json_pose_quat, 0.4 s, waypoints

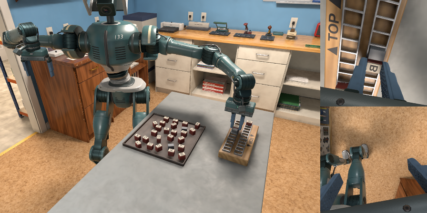R 270 -310 1076, 0 0 -100, 0 -100 0, 110. L 422 626 919, -1 0 -100, -41 -91 0, 23. Base. Camera 1263 375 1488, -86 -8 -50, -9 100 -1
{"right": {"position": [0.270, -0.310, 1.076], "rotation": [0.000, -1.000, 0.000, 0.000], "gripper": 0.110}, "left": {"position": [0.422, 0.626, 0.919], "rotation": [0.000, 0.978, -0.208, -0.008], "gripper": 0.023}, "base": [0.000, 0.000, 0.000]}

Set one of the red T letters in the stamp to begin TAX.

{"right": {"position": [0.271, -0.310, 1.075]}, "left": {"position": [0.422, 0.626, 0.918], "rotation": [0.001, 0.979, -0.204, -0.008], "gripper": 0.038}}
